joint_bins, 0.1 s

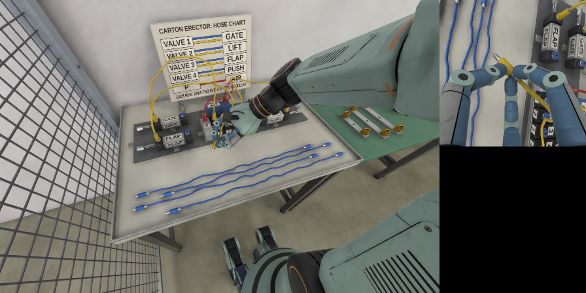R joints 11 -8 123 50 61 -25, 360 96 166, 18 62 -76, 97 -25 2, 9, tips 0 -17 147, 9 3 145, -10 3 145. Torso joints 161. Base. Head -17 53. Camera 51 188 553, 58 -18 -80, -29 -96 0

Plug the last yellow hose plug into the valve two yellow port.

131 134 121 129 127 107 0 128 128 128 128 128 128 128 128 128 128 128 128 128 128 128
